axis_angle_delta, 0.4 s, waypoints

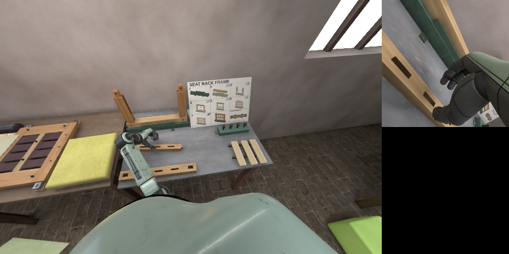R 624 -170 84, -28 -37 -89, 79 -62 1, 52, tips 19 21 149, 31 91 150, 8 91 150, -13 48 80. Base. Head -40 50. Camera 89 -49 833, 49 -41 -77, -64 -77 0

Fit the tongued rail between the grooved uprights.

position: -0.7 0.1 -5.6; rotation: 0.80 -0.50 -0.33 2.9; gripper: 5.2; thumb: 0.0 0.0 0.0; ring: 0.0 0.0 0.0
base: 0.0 0.0 0.0
head: 0.1 0.0
